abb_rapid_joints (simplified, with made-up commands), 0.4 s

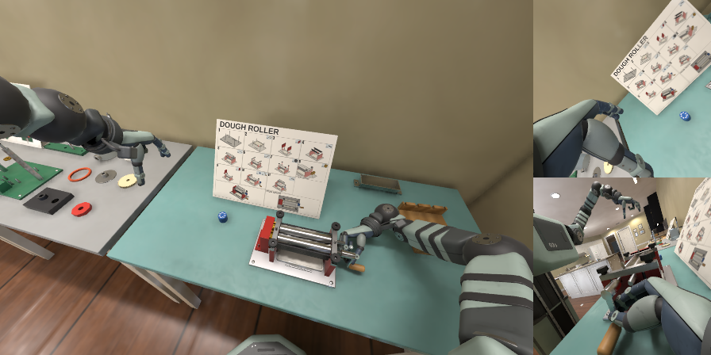R joints 80 50 45 67 -44 -96 -24, 357 -245 911, -89 34 -29, 33 94 9, 0, tips 13 31 104, 19 45 105, 6 44 106, -9 36 47. L joints 164 48 41 113 58 -18 -39, 476 254 1172, 0 0 -100, -98 18 0, 81, tips 12 9 104, 20 -88 105, 5 -88 106, -8 -34 55. Torso joints 744. Base. Camera 135 -2 1479, 70 -1 -72, -2 -100 0
T_ROB_R: MoveAbsJ [79.6,50.4,45.4,67.4,-44.2,-96.0,-23.5], v10, fine, tool0;
T_ROB_R: g_MoveTo 0.2;
T_ROB_R: Set_thumb [13.2,31.5,104.3];
T_ROB_R: Set_index [19.2,45.0,105.2];
T_ROB_R: Set_middle [5.9,43.6,105.8];
T_ROB_R: Set_ring [-9.1,36.0,46.9];
T_ROB_L: MoveAbsJ [164.3,47.7,41.1,112.8,57.7,-18.4,-38.9], v10, fine, tool0;
T_ROB_L: g_MoveTo 80.6;
T_ROB_L: Set_thumb [12.2,9.2,103.6];
T_ROB_L: Set_index [20.1,-87.9,104.5];
T_ROB_L: Set_middle [5.4,-88.2,105.8];
T_ROB_L: Set_ring [-8.2,-33.7,55.1];
Set_torso [744.0];
Set_base [0.0,0.0,0.0];

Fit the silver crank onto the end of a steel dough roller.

T_ROB_R: MoveAbsJ [81.7,52.5,41.5,70.8,-46.5,-89.6,-22.1], v40, fine, tool0;
T_ROB_R: g_MoveTo 0.0;
T_ROB_R: Set_thumb [14.2,44.6,99.3];
T_ROB_R: Set_index [19.1,40.0,103.2];
T_ROB_R: Set_middle [4.7,35.3,101.5];
T_ROB_R: Set_ring [-8.6,35.6,47.2];
T_ROB_L: Set_thumb [12.3,9.1,104.2];
T_ROB_L: Set_index [20.0,-87.9,105.0];
T_ROB_L: Set_middle [5.4,-88.1,105.7];
T_ROB_L: Set_ring [-8.2,-33.8,55.1];
Set_base [-0.1,0.2,0.0];
